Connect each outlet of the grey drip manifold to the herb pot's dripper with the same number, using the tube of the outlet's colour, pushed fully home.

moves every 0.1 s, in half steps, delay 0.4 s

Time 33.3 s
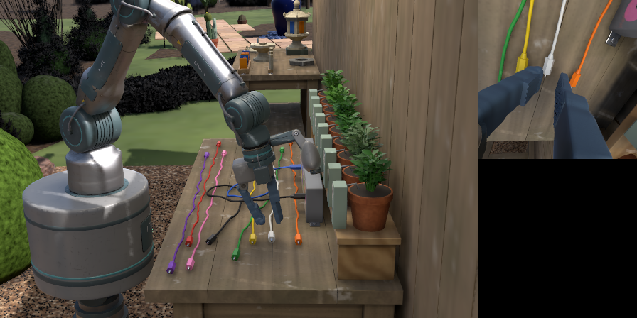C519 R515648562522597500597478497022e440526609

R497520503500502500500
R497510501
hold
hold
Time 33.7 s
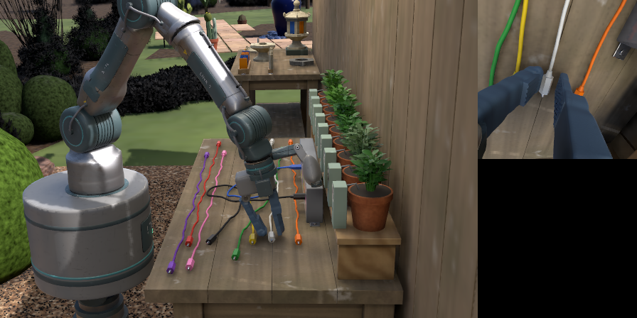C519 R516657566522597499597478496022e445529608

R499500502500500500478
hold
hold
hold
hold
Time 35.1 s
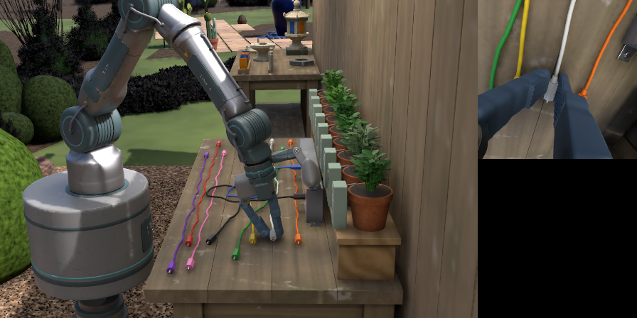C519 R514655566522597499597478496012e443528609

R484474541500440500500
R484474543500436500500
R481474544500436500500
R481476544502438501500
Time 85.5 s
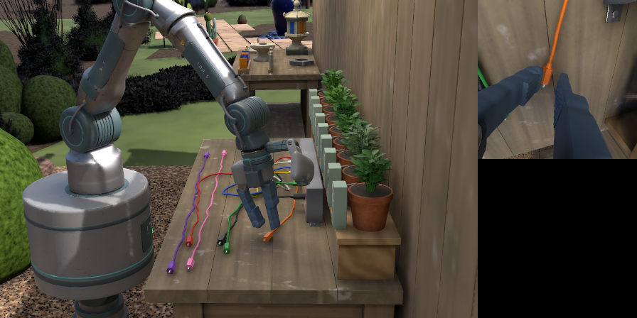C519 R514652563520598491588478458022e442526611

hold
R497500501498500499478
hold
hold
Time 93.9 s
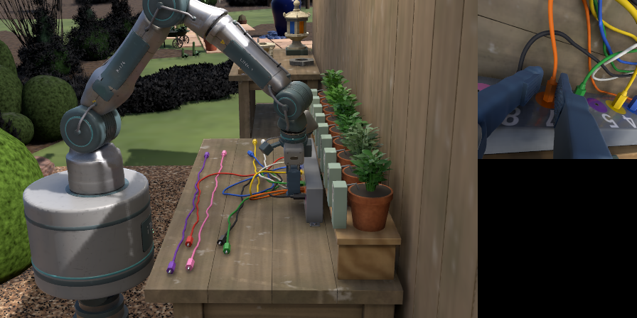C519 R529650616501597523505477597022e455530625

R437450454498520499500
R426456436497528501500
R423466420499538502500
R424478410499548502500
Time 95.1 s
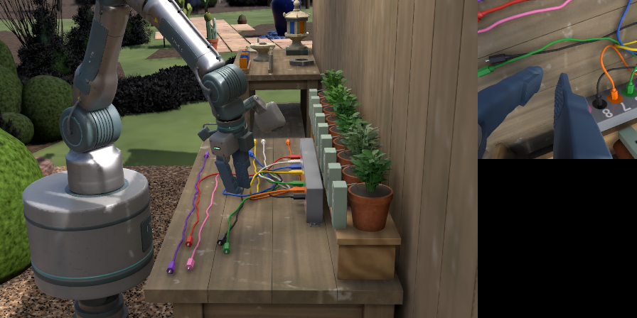C519 R495634580513598516564479574022e426516619

R444512400497554503500
R453520407497546503500
R468524418497536501500
R480526432497528501500
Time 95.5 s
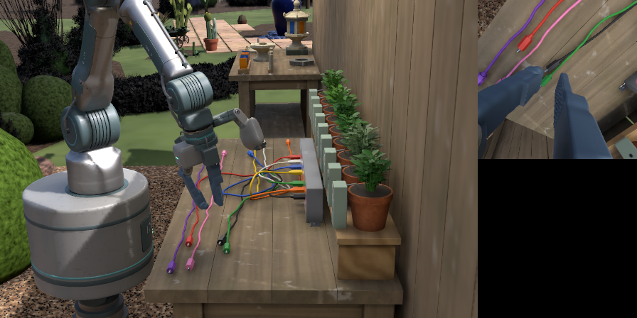C519 R479635554518598507593481532022e420517611

R489522450497518501500
R494516467497510501500
R497506484
R499500496500502500500
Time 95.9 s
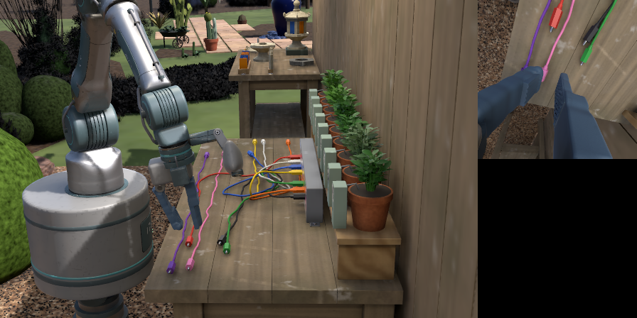C519 R471640535518598501598482501022e420522601

hold
hold
R501514511499500497500
R506530521497502495500
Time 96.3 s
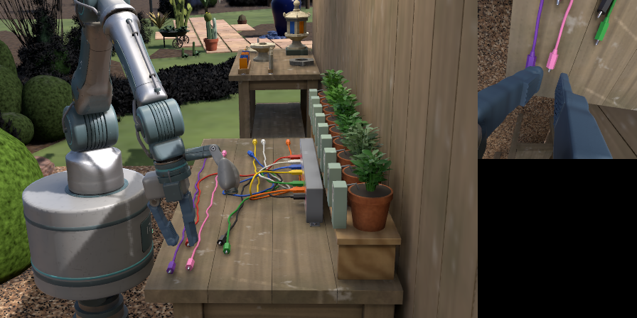C519 R470643529517599499598483494022e421524598

R508542528497502495500
R510544528500502494500
R506540521500502494500
R503534511
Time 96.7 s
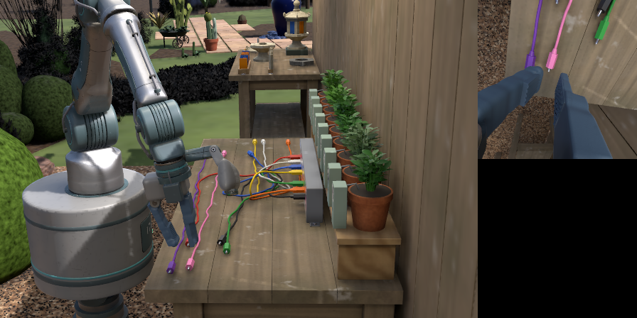C519 R470644529517598499598483494022e421524597

R500526506
R499520504
hold
hold
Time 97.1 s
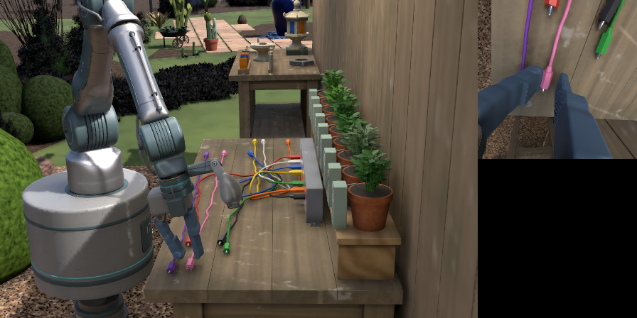C519 R472654534521598498597479492022e423525596

R499502502500502500479
hold
hold
R499500502
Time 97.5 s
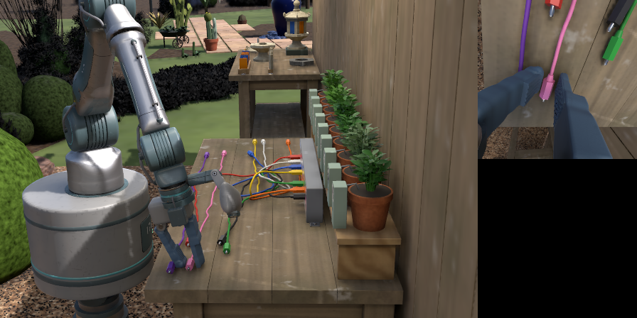C519 R472658535522598498597478492021e424527594

hold
hold
hold
hold
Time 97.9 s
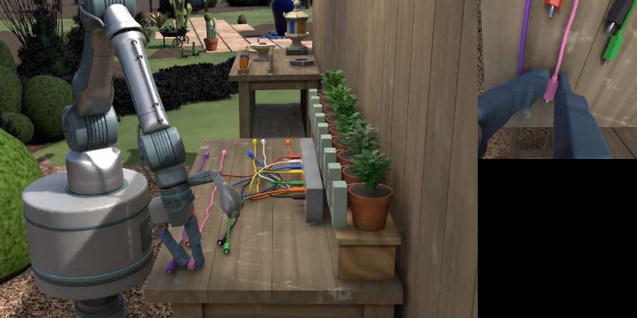C519 R472659535521598498597478491012e425527594

R499484502
R501464504500496500500
R501446511500486500500
R503442518500476500500
R508454526500462500500
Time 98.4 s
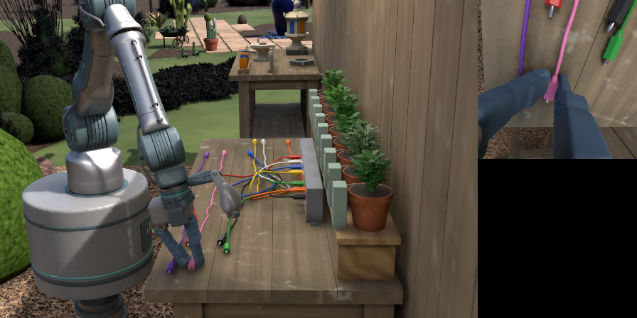C519 R472658535522598498597478491012e425527594

R513468532500450500500
R513476536502444501500
R513476538503440499500
R513476538503438499500
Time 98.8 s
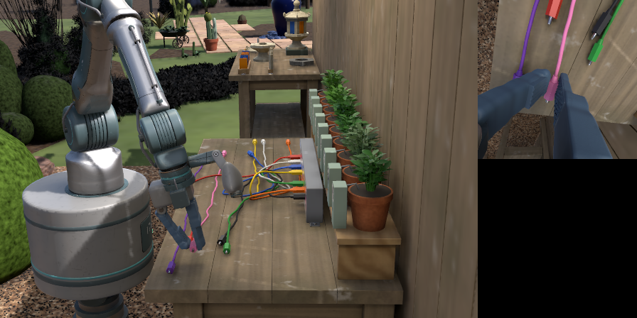C519 R473648538522598500598478504012e422523599

R513476538500440500500
R516478541500440500500
R519478546502440501500
R532482557502438501500
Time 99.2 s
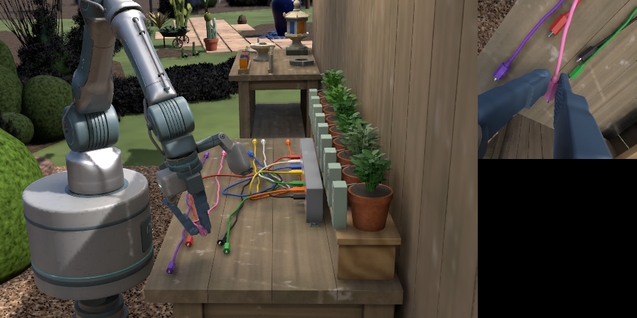C519 R476643545520598510586478545012e422522602

R545486569500440500500
R561494583500446500500
R571500591502452501500
R574504587502460501500
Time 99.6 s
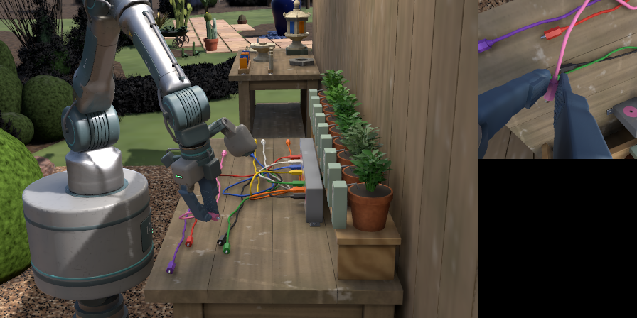C519 R481639554513598518557478579012e424521605

R572508582503470499500
R567518577501478498500
R563524571501484498500
R555528562501492498500
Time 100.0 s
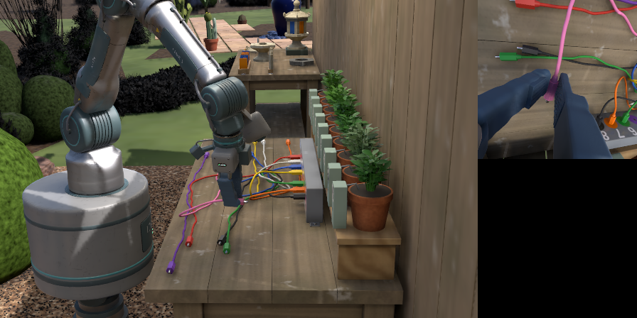C519 R494638572504598521522478595012e431521610

R546528551
R534524536503500499500
R524516525
R510508514501500498500
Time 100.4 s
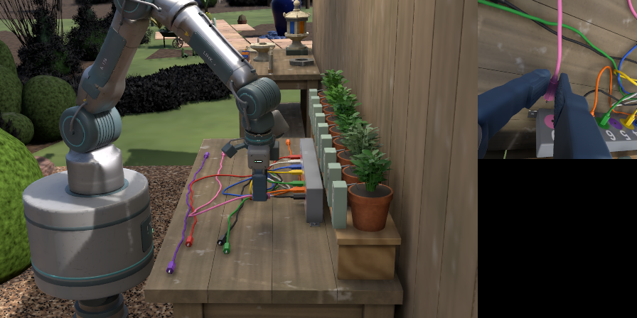C519 R509643588500598522506478597012e441524615

hold
hold
hold
R513502498
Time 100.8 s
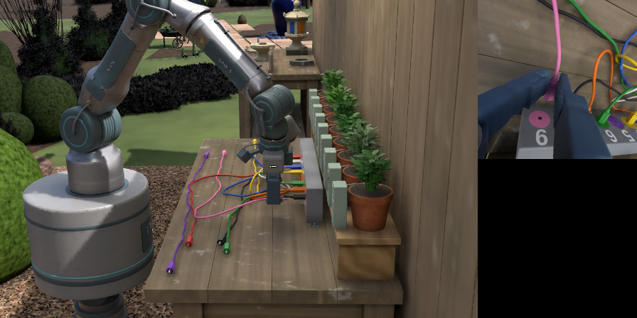C519 R516648595500597523506477597012e448527616

R527506496
R531510495
R530508497
R528502499
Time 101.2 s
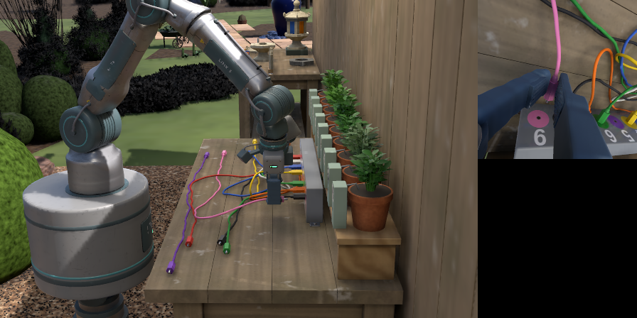C519 R516648595501597522506477597012e448527617

R526500498
R519498500
R512498502
R510496501
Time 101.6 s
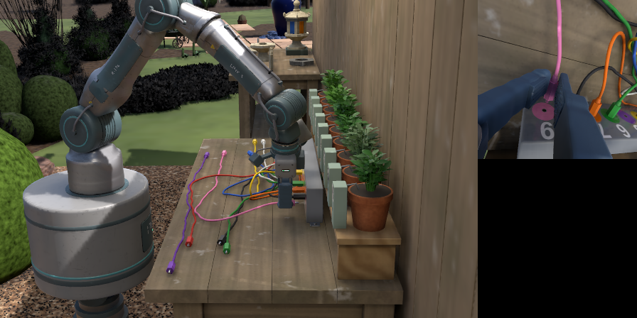C519 R523651594501597523506477597012e453531615

R515498499
R520498498
R524498497
R530498497499502497500
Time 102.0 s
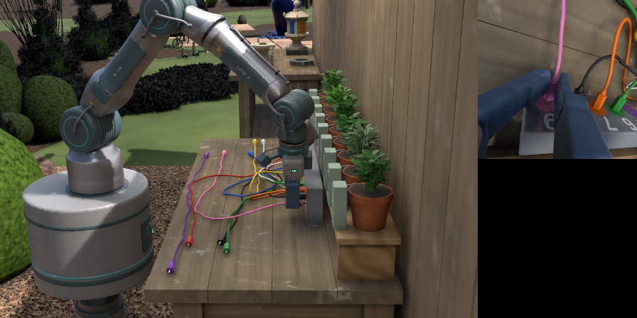C519 R527651594500597523506477597012e456534614

R534498499
R534498499
R523496499
R515496499
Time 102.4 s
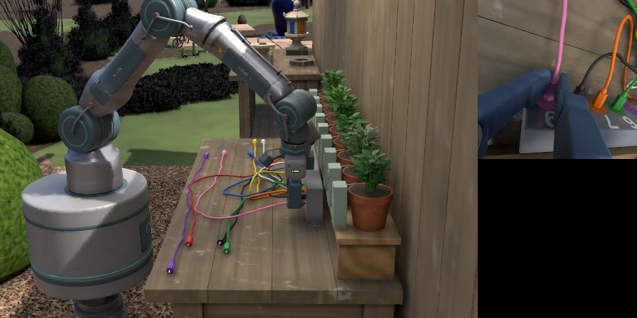C519 R528651594500597523505477597012e457535614

R506496500
R500496500
R497496501
R496496501
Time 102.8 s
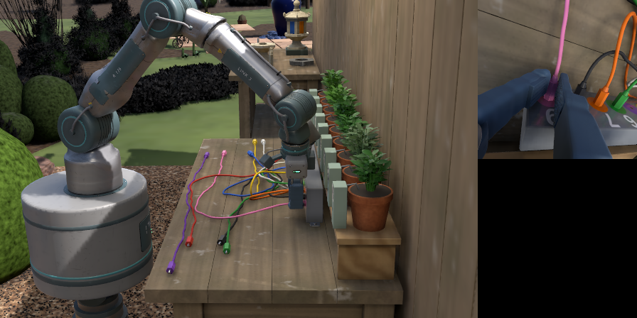C519 R529651594502597523504477597012e457535614

hold
hold
hold
R493496502
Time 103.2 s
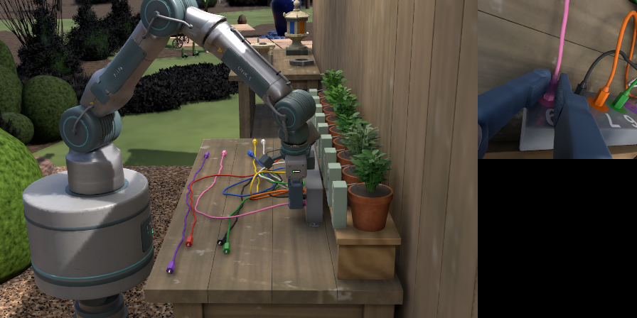C519 R529651594503597523504477597012e456534614

hold
hold
R497496501500500500500
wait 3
R496496501499500502510
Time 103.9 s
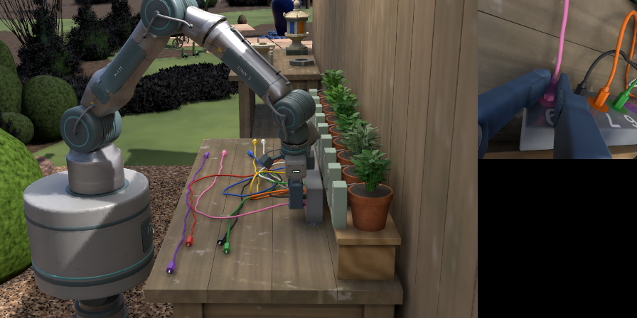C519 R529651594503597523504477597012e456534614

R494496500499502504500
R492496499498504506500
hold
hold
R498496499
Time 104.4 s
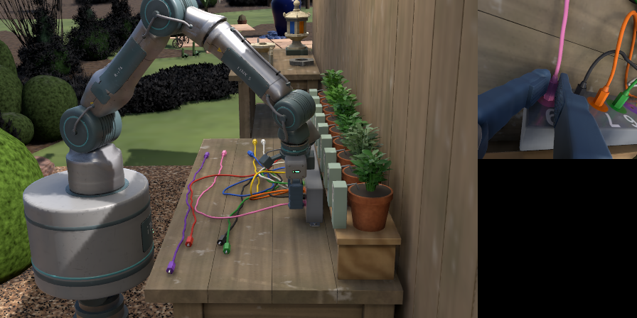C519 R529651594503597523504477597012e456534614

R494490500
R485478499
R474464496500504500500
R461454489500506500500
R451450478499512502500
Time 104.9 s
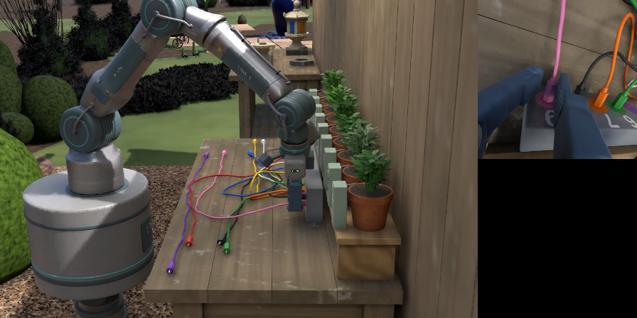C519 R528650594502597523505477597022e456534614

R438452459499520502500
R426458444500528500500
R417466433500538500500
R414476428497548501500
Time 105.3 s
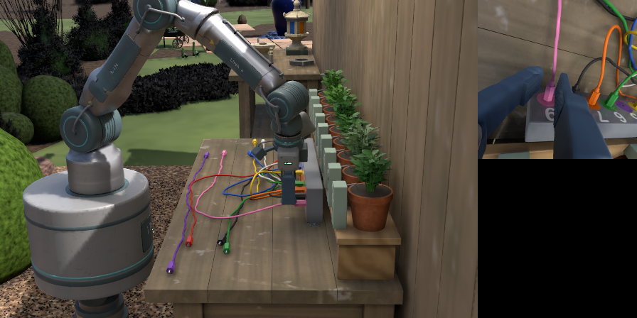C519 R523644592502597523508477597022e450530615

R414488428497554501500
R414494428499558502500
R416498428499558502500
R418500429497558501500
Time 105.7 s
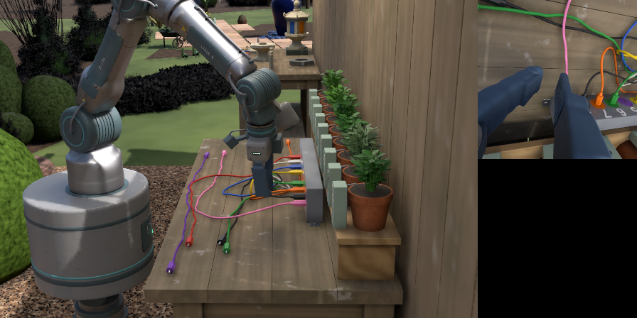C519 R508635580507597522528477593022e438523614

R420502430497560501500
R418502429500560500500
R421502428498558499500
R422504428497556501500
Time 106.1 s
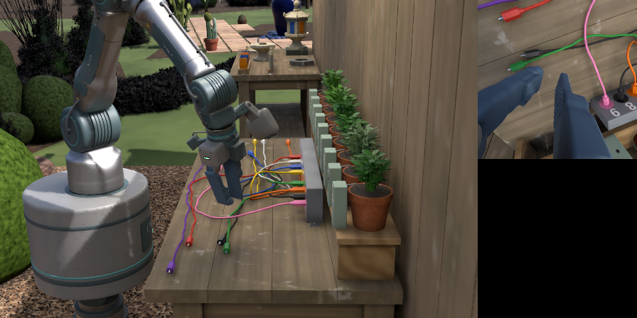C519 R490634564515597517564477573022e426519611

R433510428497552501500
R446518428499546502500
R463524433499536502500
R476526444497526501500
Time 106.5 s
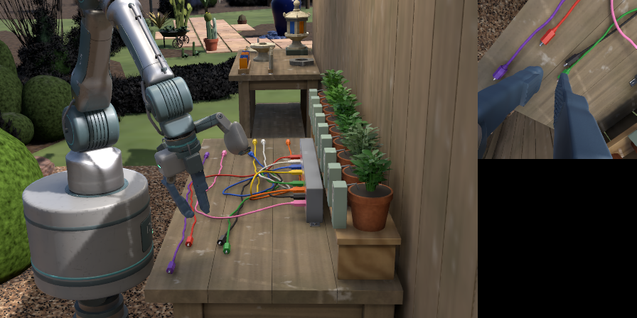C519 R473635548521597509590477538022e418518608

R488522458497518501500
R494514475497510501500
R497506489
R498500499498502499500
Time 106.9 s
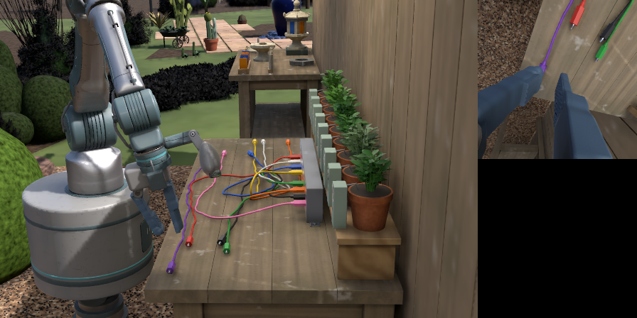C519 R462639532522597502597478505022e415520601

hold
hold
R501512511
R504528520500502500500
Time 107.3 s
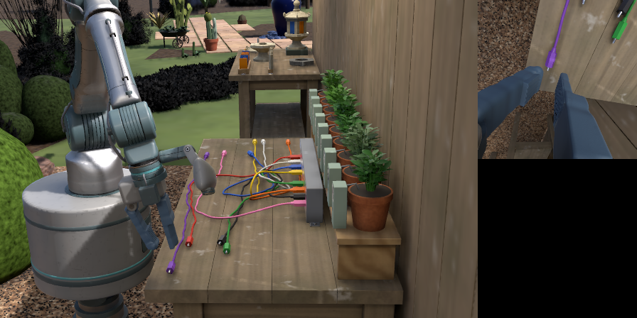C519 R460643526522598499598478497022e416523597

R508542526500504500500
R510546528500506500500
R507542523
R501534515
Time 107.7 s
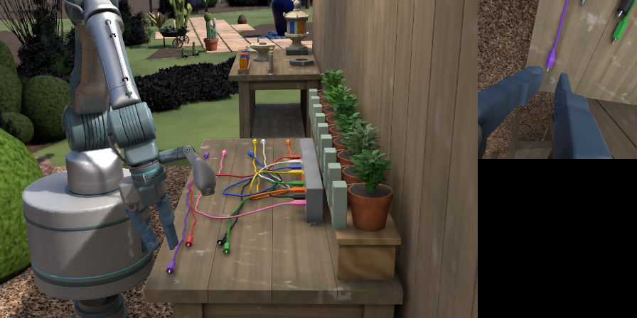C519 R461645527522598499598478496022e416523596

R499526508
R499520504
R499510502
hold
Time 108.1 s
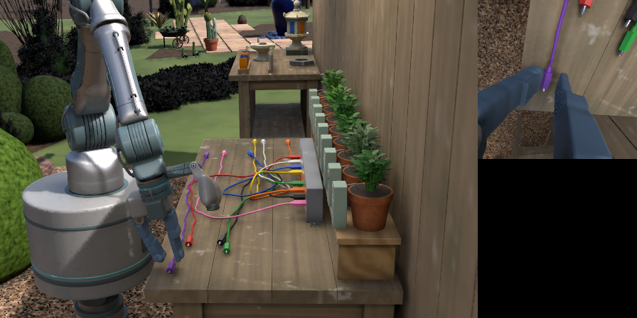C519 R463655532522598498597478493022e419525594

R498500499500500500478
hold
hold
hold
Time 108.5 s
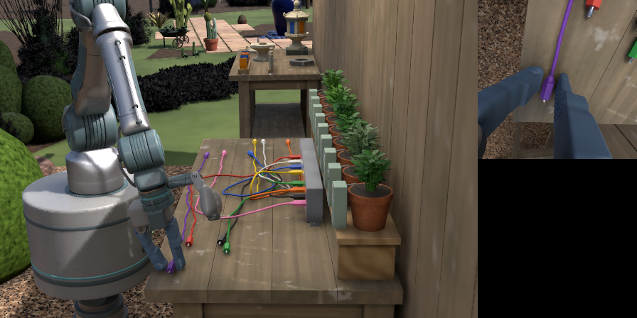C519 R462658532521598498597478493022e420526593

hold
hold
hold
hold
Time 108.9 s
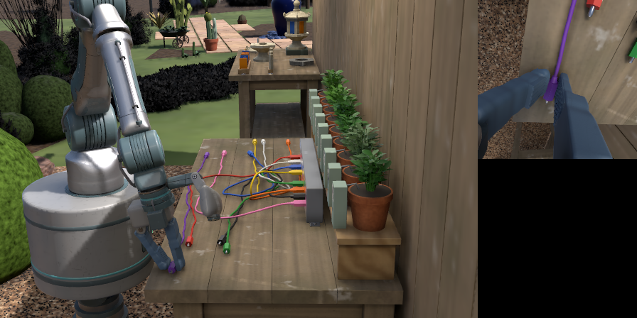C519 R462659532521598499597479493012e420526592

R499482502
R501464503
R508444507498492499500
R518434510500482500500
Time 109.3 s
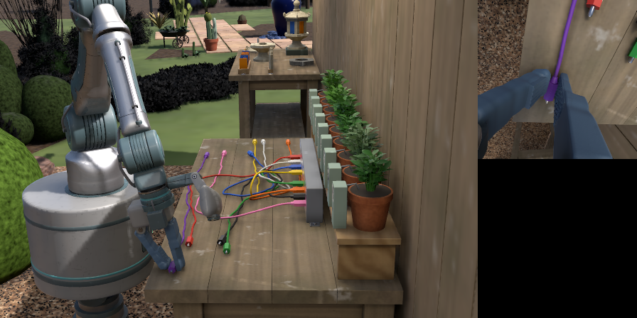C519 R462659532521598499597479493012e420526592

R535432514500468500500
R551438519500454500500
R560440524500446500500
R563440527503442499500
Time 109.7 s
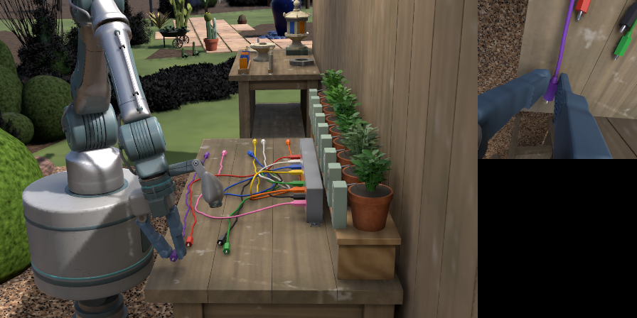C519 R464650533522598499598478497012e419524596

R563438527503442499500
R563438525503442499500
R564440529502440501500
R564444536500440500500
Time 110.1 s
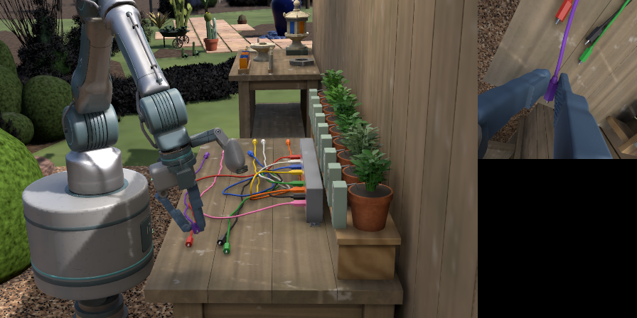C519 R475637537520598506593479531012e420521601

R560452547501442498500
R558462561503442499500
R554478581502442501500
R551492596500446500500
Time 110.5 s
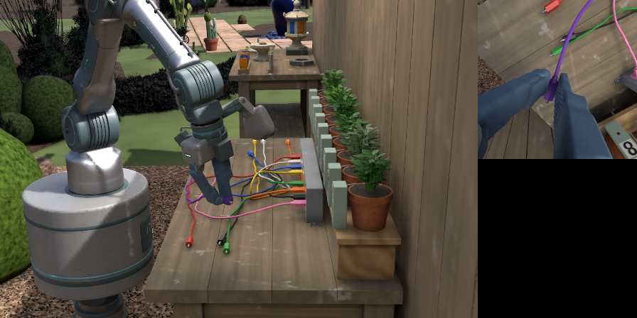C519 R492623544514598516566479572012e428523603

R545500599500454500500
R545506593503462499500
R554512581503472499500
R559516570502482501500
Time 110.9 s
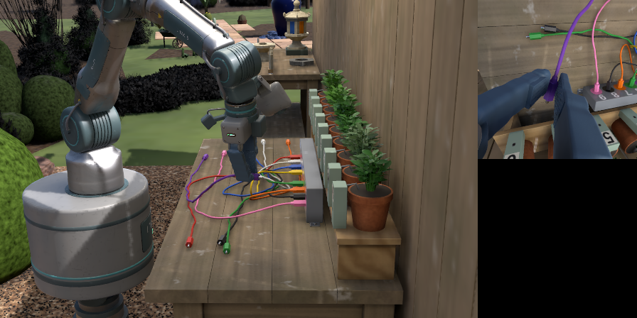C519 R502618558507598520534478592012e432523607

R559516557500490500500
R553514543
R541510530
R529506520
